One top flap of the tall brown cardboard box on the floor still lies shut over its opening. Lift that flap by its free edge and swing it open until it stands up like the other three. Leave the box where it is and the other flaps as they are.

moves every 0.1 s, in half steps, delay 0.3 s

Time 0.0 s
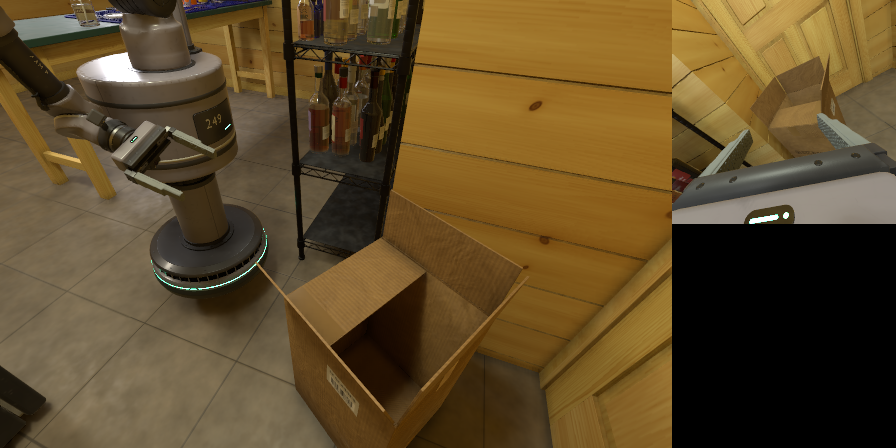C540 R431590392592531477467533412110e362491391

hold
R519510494503496505500
R551524485509492516500
R577536477511488524500
R588540473509488527500
R592540472508490526500
R597538472507492524500
R597536472503494521500
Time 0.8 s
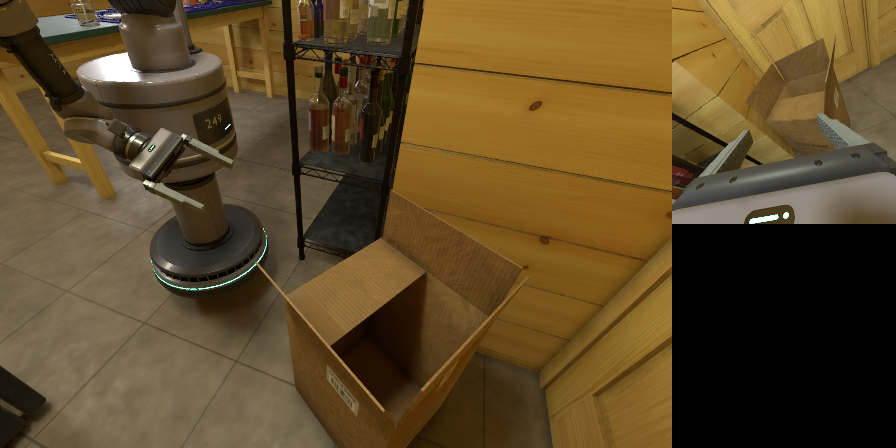C540 R445597388588545487469534411110e385487388

R597534472502496520500
R597534472501498518500
R597532472502498515500
R597532472501498513500
R599534471500498512500
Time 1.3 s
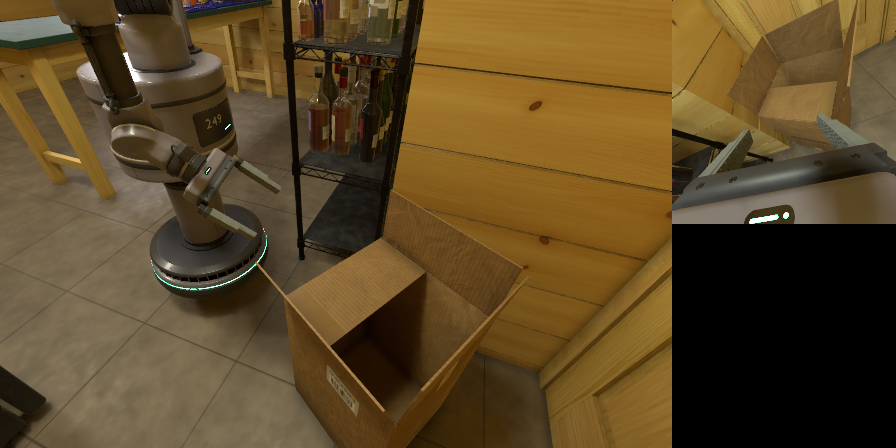C540 R472607380579561495469533411110e415486393

R599536471500500512500
R597536472499500510500
R597536472498498508500
R597538472497498506500
R597540472494500506500
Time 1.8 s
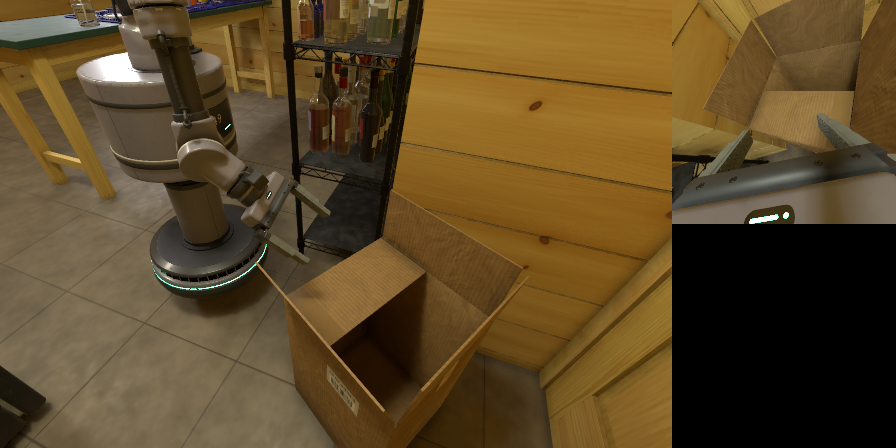C540 R499617373572569499468531410110e433495399

R595542473494502506500
R596544475491502505500
R596546475489502504500
R587542478488502503500
R571532482487502501500
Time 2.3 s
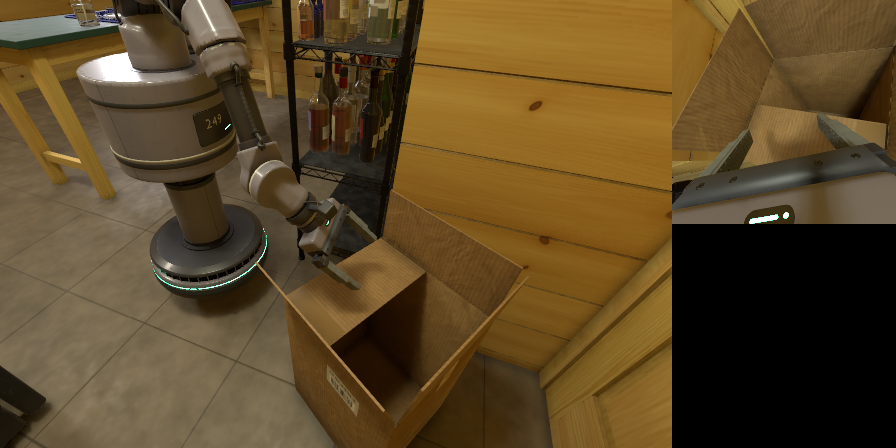C540 R525628366568573498469527409110e445516405

R546520487488504500500
hold
R506502494
hold
hold
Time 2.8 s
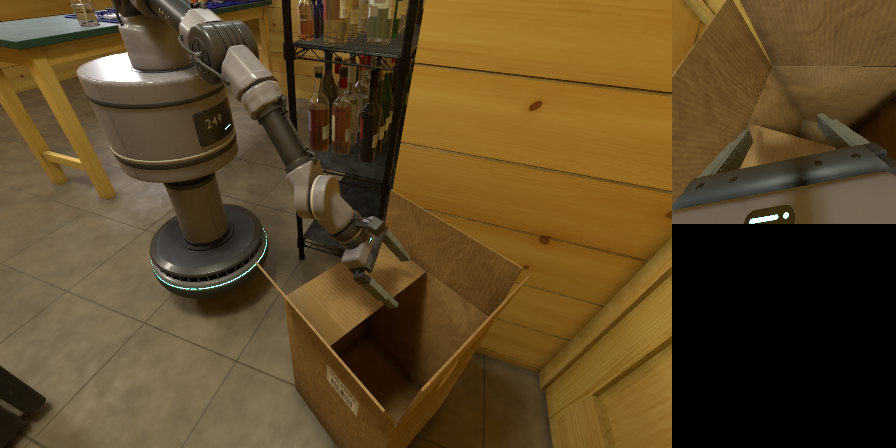C540 R540636363566574491467519407110e449536412

R498504501
R495524507502498499500
R491544512503498501500
R492546509
R493538508
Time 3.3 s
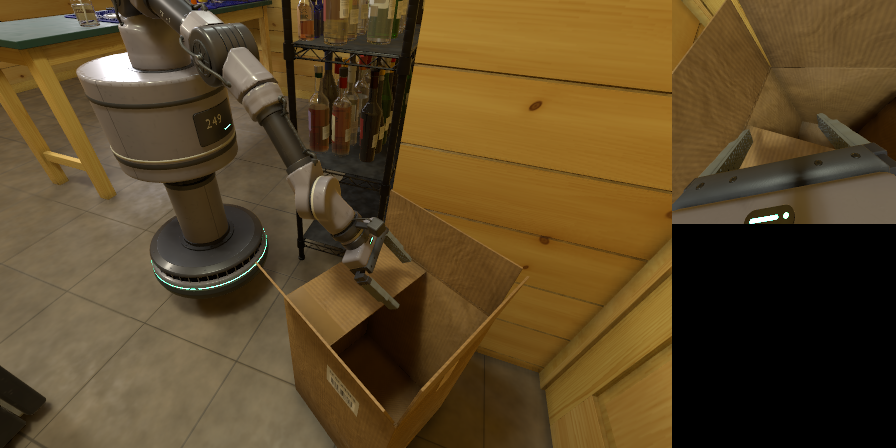C540 R540638364567574492467519407110e449538412

R496528505500500500500
R496516505500498500500
R490508510499488505500
R480504518497478511500
R475504521497474511500
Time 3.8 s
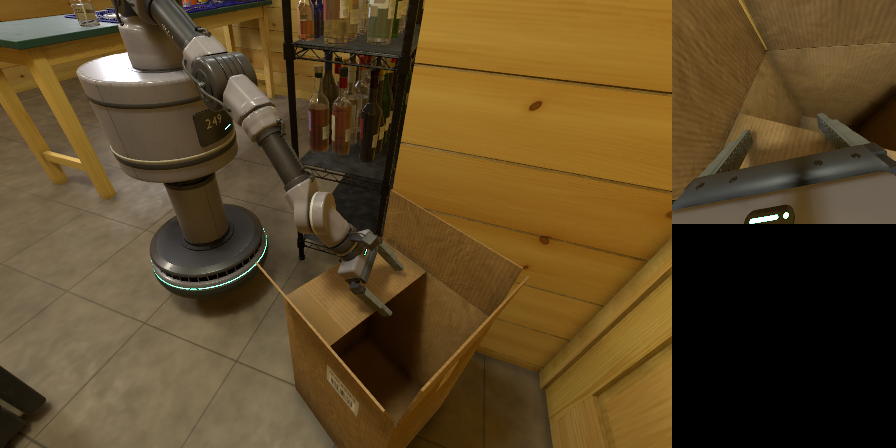C540 R538647366566575493468519407110e446549415

R475502521499474510500
R475502521500474512500
R474500519500474512500
R483492514501484506500
R492484507
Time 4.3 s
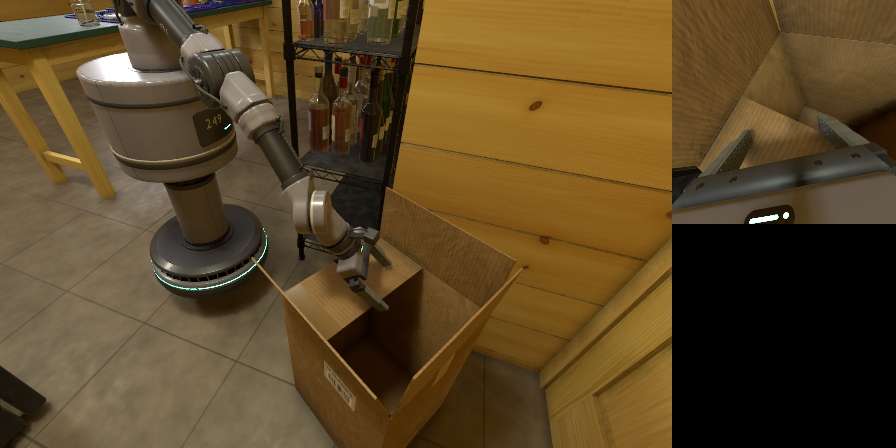C540 R533647371559581505489514402110e445547413

R498472501
R498466501
R498458501502500499500
R499450503
R494442506502500496500
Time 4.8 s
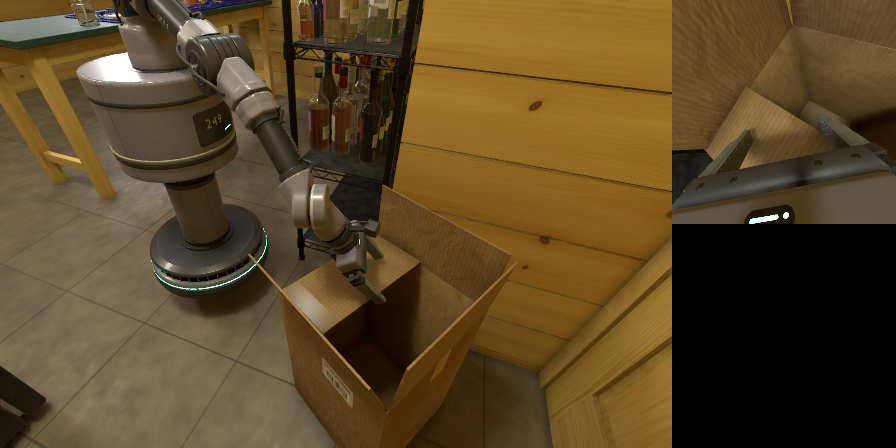C540 R531642372557582509496514401110e447537410

R490436510504500495500
R481432520506500494500
R474430531506498494500
R464432542508498493500
R455438551508500493500
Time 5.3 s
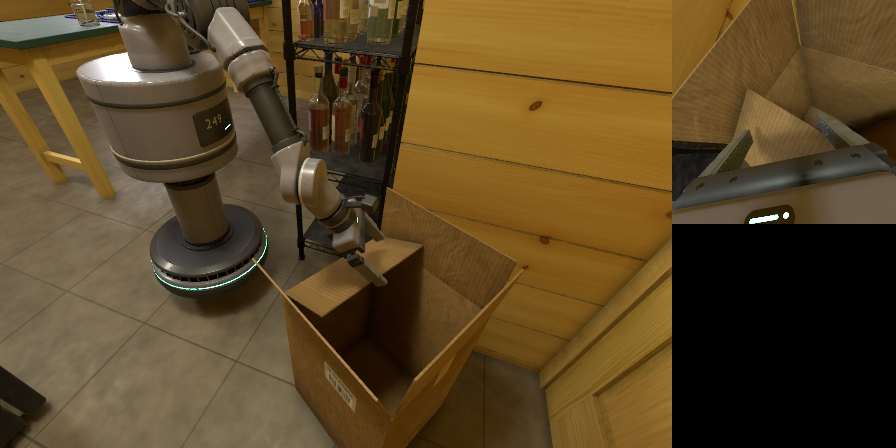C540 R528625374560579511496516401110e448515407

R449450559508500493500
R446464563509498495500
R450478561507498496500
R456488555507498496500
R464496546
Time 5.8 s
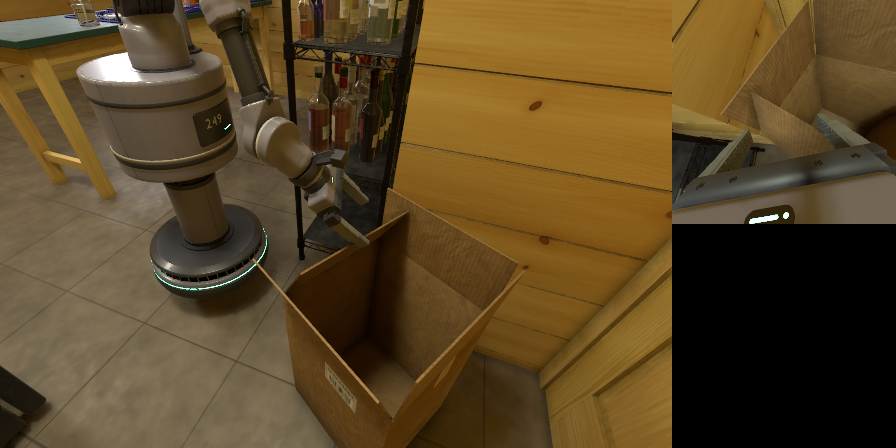C540 R516610388566574514498520402110e444490408

R473502537506498499500
R484502521
R495500507
hold
hold
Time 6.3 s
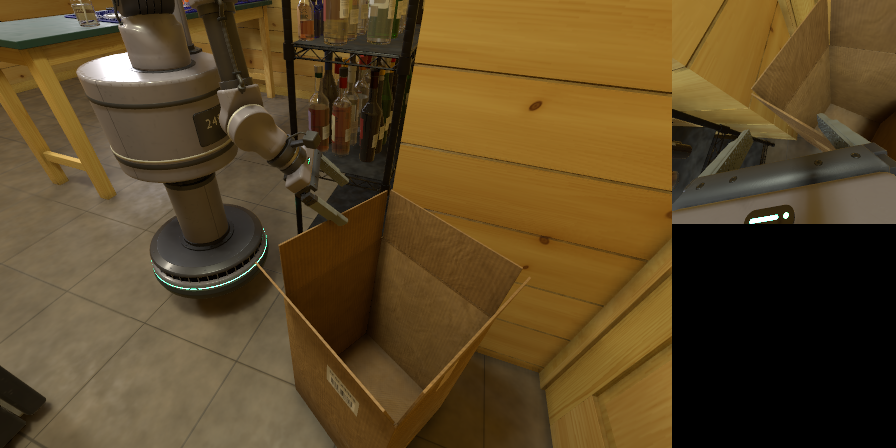C540 R507608398568572516498523403110e442484409

R502482496
R502460492
R491440489
R481428488
R466422489
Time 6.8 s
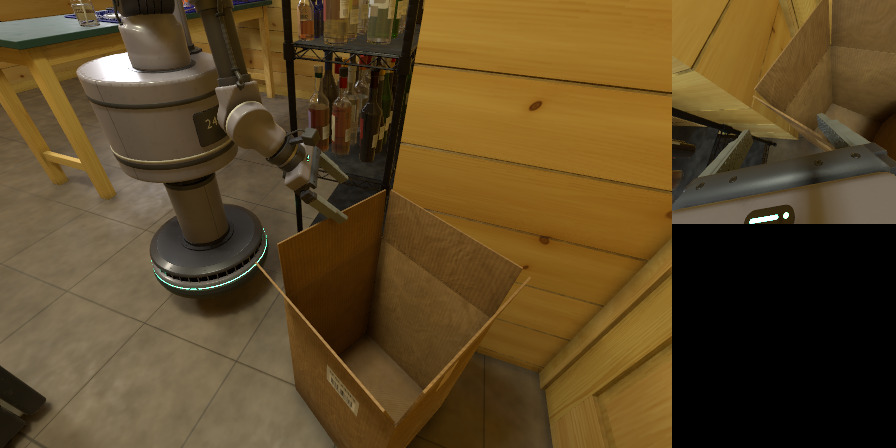C540 R508603398568572516499523403110e441481410

R453422495
R452434497
R462454499
R478478499
hold
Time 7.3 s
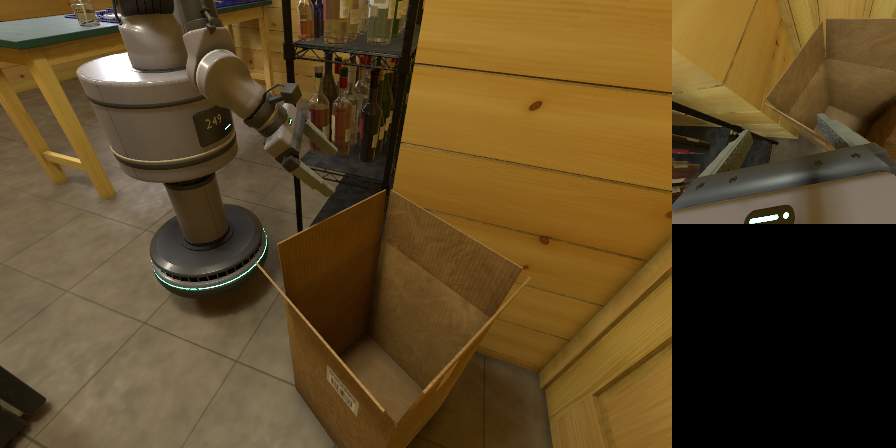C540 R498583396568572516498523403110e430464414

R498500501
hold
hold
hold
hold
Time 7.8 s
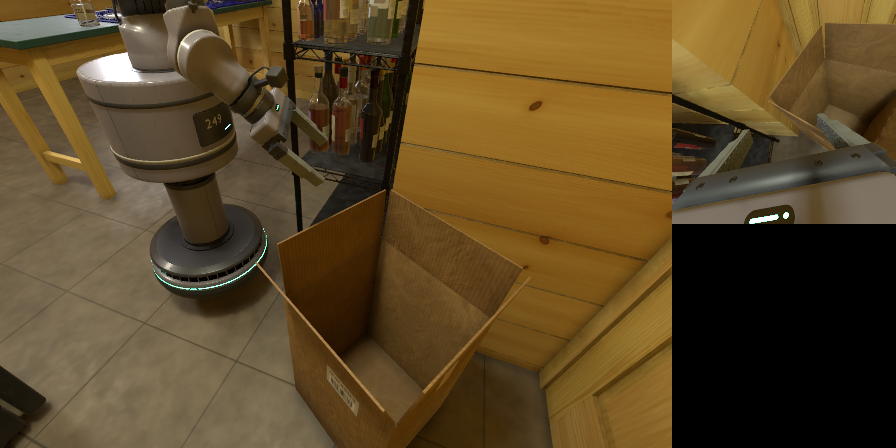C540 R495580396568572517499524403110e427461415

hold
hold
hold
hold
hold
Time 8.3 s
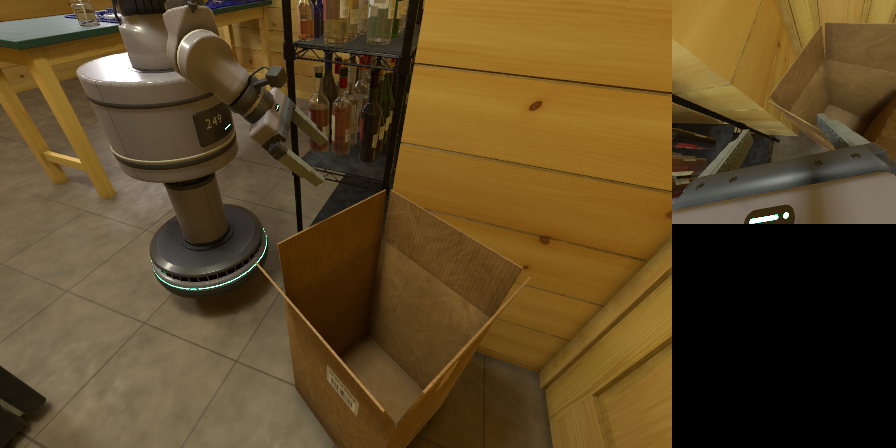C540 R495581396568572517499524403110e427461415

hold
hold
hold
hold
hold
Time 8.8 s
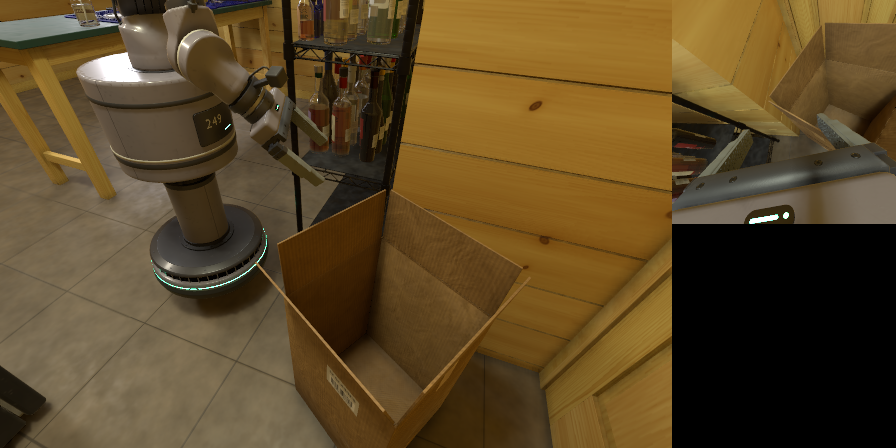C540 R495581396568572517499524403110e427461415

done
